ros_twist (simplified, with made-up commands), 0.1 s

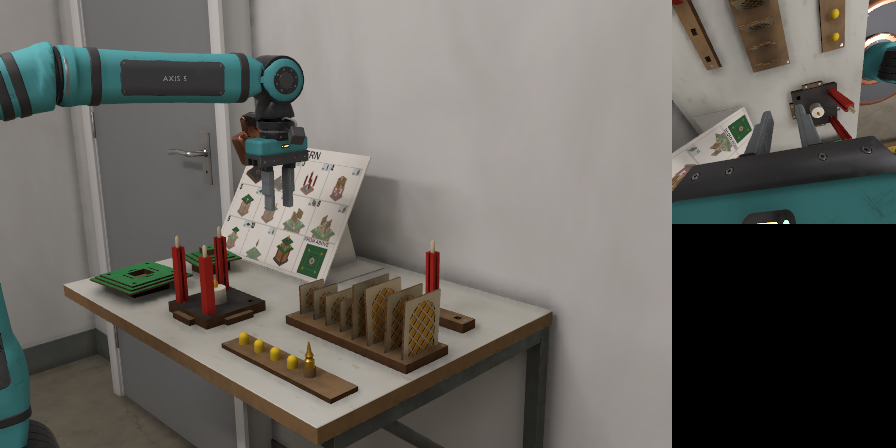R 559 22 222, -1 1 -100, -98 -22 1, 32. Camera 22 -1142 502, 48 84 -25, 87 -50 -2

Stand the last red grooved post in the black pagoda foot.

twist: {linear: {x: 0.204, y: -0.160, z: 0.001}, angular: {x: 0.00, y: 0.00, z: 0.00}}
gripper: {position: 0.031}
